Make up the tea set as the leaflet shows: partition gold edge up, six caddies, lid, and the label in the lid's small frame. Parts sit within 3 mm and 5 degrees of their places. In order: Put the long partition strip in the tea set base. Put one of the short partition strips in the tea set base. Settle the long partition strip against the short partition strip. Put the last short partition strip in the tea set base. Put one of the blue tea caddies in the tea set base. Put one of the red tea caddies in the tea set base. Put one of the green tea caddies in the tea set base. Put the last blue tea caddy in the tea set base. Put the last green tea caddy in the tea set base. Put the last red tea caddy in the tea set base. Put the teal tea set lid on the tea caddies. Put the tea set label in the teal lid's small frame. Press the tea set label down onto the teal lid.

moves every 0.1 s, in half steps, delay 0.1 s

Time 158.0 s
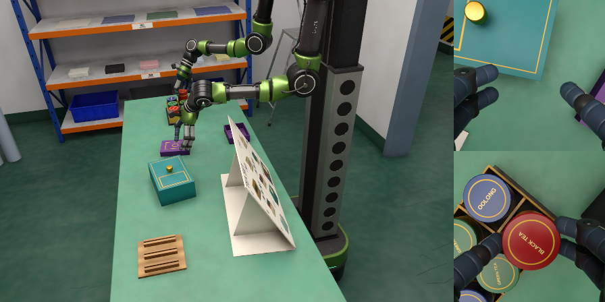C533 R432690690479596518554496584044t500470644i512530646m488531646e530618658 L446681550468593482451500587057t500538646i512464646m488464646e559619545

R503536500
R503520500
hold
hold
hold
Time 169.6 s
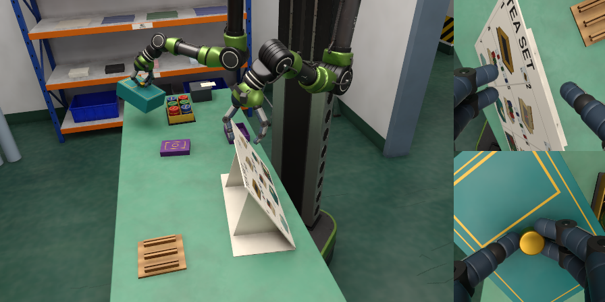C533 R390661658472592528589515542013t500484644i512513646m488516647e502620614 L506632473490593464404500528057t500538646i512464646m488464646e584618542

R448494631483574492500m500481492
R449496626481572486500
R451496620480570480500
R456496609479564475500
R461494593480554473500
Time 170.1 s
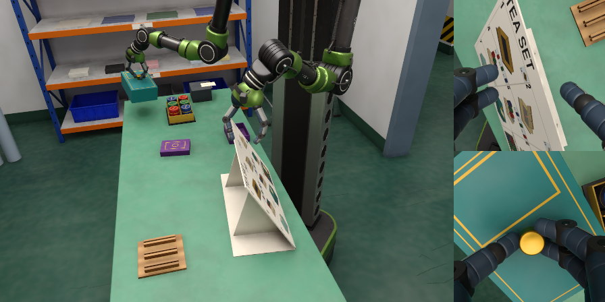C533 R381661681491596525599510496013t500484644i512513646m488516647e480616626 L506632473490593464404500528057t500538646i512464646m488464646e584618542

R472494569485540476500
R485492541
R495494516498510493500
R502494504
hold
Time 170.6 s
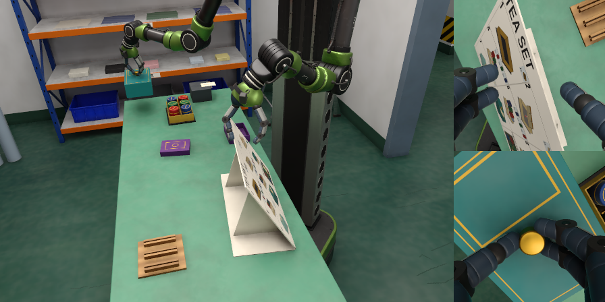C533 R376661695511598515595494470013t500484644i512513646m488516647e462607638 L506632473490593464404500528057t500538646i512464646m488464646e584618542

hold
R533498489
R564498478
R594498467497500500500
R606496461
